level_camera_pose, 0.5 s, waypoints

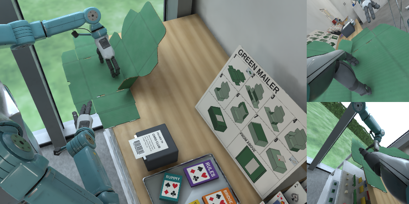R -246 1079 707, -1 96 28, -5 -28 96, 28, tips 55 104 75, 26 140 102, 5 154 102. L -195 1071 1021, 1 100 -1, -59 1 80, 83, tips 16 3 124, 21 -95 126, 5 -96 125. Base. Camera 1908, 0 79 62, 100 1 0
R438770427499596528495472596028t500500500i500500500m500500500 L451768505501600499441501580083t500500500i500500500m500500500 B500500500

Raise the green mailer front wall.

R419778431494591540487460591028i501504495 L451770506500600500440500580083t500498501m499500501
